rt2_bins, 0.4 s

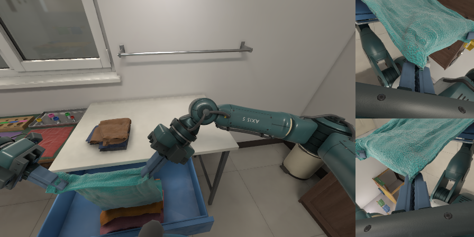R 328 32 1013, -27 71 -65, 1 -68 -74, 3. L 325 236 1010, -27 -70 -66, 0 -69 73, 3. Base. Camera 115 -13 1337, 79 -12 -60, -15 -99 0

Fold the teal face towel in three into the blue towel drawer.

0 106 128 110 128 128 128 251 106 128 110 128 128 128 250 128 128 128
